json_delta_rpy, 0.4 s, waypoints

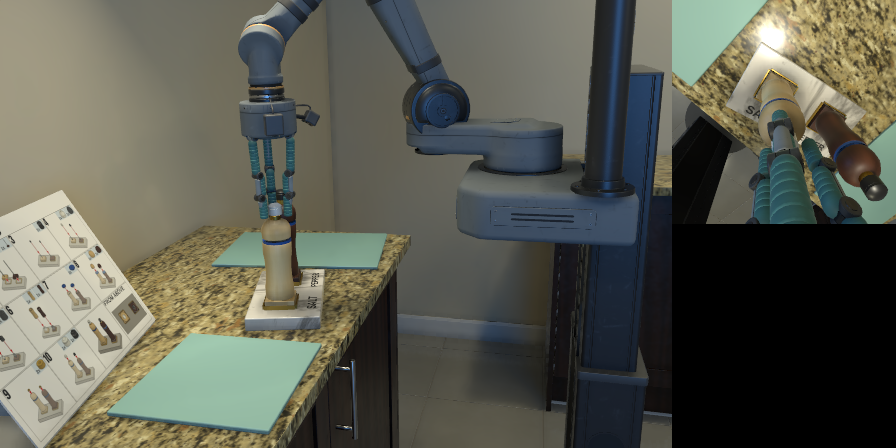R 498 101 216, 0 -1 -100, 100 2 0, 35. Base. Camera 35 1196 512, 29 -92 -27, -96 -29 -4

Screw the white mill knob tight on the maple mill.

{"arm": {"position": {"x": 0.0, "y": 0.3, "z": 0.0}, "rotation": {"roll": 0.0, "pitch": 0.0, "yaw": 18.9}, "grip": 0.11}, "base": {"forward": 0.0, "left": -0.9, "turn_left": 0.0}}
